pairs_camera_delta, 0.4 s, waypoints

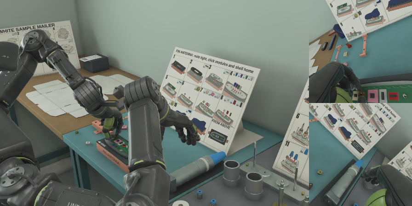R 45 119 950, 6 91 41, 68 -33 65, 96, tips 15 -12 123, 21 106 124, 4 106 125, -13 107 122, -28 104 102. L -137 118 1226, 3 92 38, -42 36 -83, 3, tips 18 -33 107, 19 -58 108, 7 -44 68, -10 -41 60, -21 -40 55. Base. Camera 641, -6 -92 -40

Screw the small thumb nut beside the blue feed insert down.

R: position x=+0 y=+0 z=+0 rotation rx=-0.1 ry=+0.0 rz=+0.0 thumb thumb_x=+0 thumb_y=+0 thumb_z=+0 | L: position x=+3 y=+0 z=-1 rotation rx=+1.4 ry=+44.4 rz=+18.6 grip=-3 thumb thumb_x=+0 thumb_y=-5 thumb_z=-3 index index_x=+1 index_y=+4 index_z=-2 middle middle_x=+0 middle_y=+0 middle_z=+0 ring ring_x=-1 ring_y=-1 ring_z=-1 little little_x=+0 little_y=+0 little_z=-1 | base forward=+0 left=+0 turn_left=+0.0
